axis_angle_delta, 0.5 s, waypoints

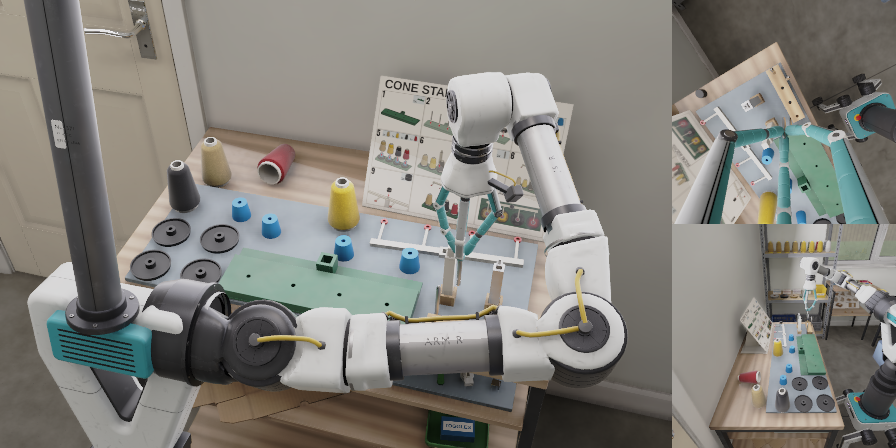R 439 -413 200, 0 0 -100, -50 87 0, 3, tips 0 -7 199, 7 4 200, -7 4 199. Base. Camera -488 -485 1103, 70 22 -68, 26 -96 -4

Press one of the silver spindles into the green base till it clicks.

position: -0.1 11.6 -2.7; rotation: -0.50 0.81 0.30 0.3; gripper: 0.0; thumb: 0.0 0.6 -0.2; index: -0.8 -0.5 -0.3; middle: 0.9 -0.5 -0.3
base: 0.0 0.0 0.0
